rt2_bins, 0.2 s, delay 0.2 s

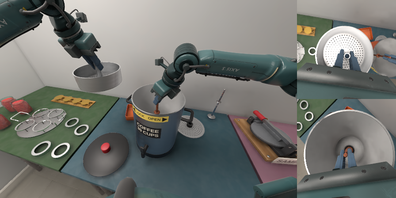R 455 -114 277, 35 24 -91, 58 -82 1, 9. L 558 115 404, 39 -23 -89, -50 -87 0, 18. Base. Head -10 36. Camera 115 -15 544, 79 -14 -59, -17 -98 0

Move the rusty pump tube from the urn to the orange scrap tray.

0 128 128 128 128 128 128 254 128 128 128 128 128 128 254 128 128 128 128 128
